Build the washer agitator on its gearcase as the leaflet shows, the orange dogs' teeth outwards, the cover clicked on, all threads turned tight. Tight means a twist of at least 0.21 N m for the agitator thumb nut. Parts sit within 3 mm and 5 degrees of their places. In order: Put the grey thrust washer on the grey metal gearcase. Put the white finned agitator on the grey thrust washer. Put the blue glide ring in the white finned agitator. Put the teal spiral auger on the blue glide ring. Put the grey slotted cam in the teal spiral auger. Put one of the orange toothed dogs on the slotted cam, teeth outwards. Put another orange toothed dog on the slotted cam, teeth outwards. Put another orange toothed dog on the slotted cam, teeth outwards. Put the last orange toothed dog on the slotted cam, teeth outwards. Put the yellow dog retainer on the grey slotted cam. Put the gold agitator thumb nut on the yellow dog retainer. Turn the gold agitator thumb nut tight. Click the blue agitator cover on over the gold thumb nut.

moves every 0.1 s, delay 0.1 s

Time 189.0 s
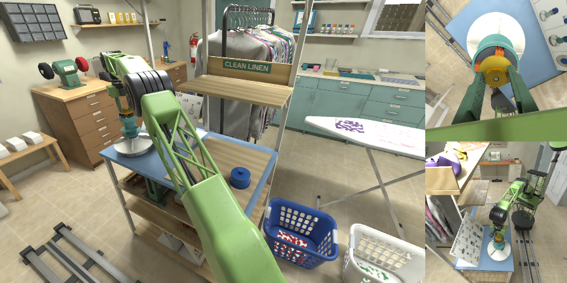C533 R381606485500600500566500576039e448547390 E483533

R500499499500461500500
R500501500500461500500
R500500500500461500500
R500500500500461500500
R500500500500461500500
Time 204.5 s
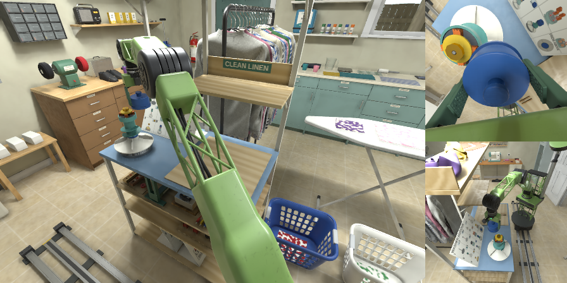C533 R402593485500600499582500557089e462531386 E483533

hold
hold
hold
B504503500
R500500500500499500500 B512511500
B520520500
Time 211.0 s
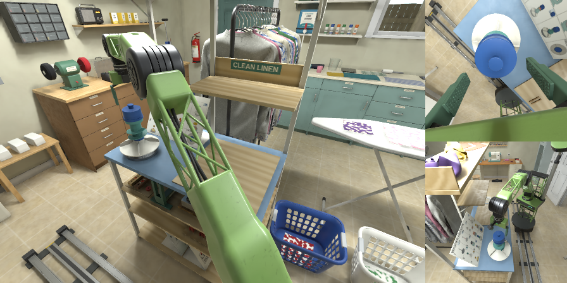C533 R393587476500600500582500558104e457529381 E483533

R525486462
R526491463
R522494469
R516495476
R508497487
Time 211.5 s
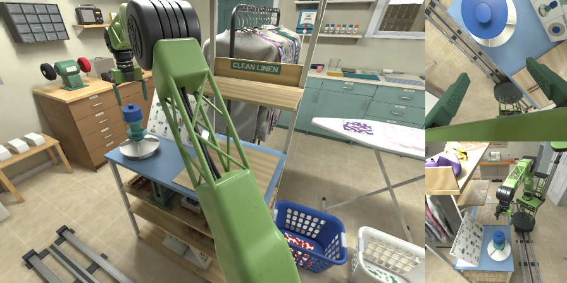C533 R405581458500600500582500558104e469507364 E483533

R503498495
hold
hold
hold
hold
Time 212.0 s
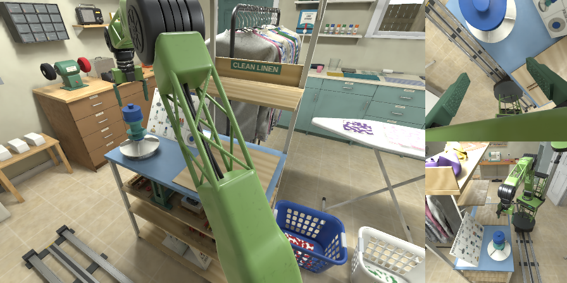C533 R407581456500600500582500558104e471504360 E483533

hold
hold
hold
hold
hold
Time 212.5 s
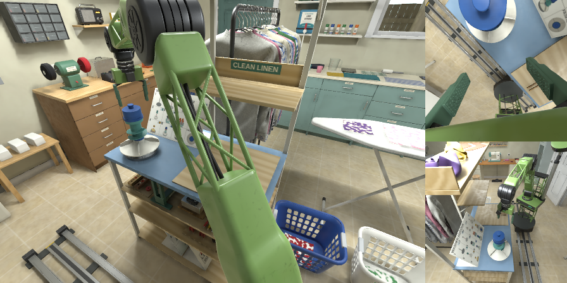C533 R407581456500600500582500558104e471504361 E483533

done
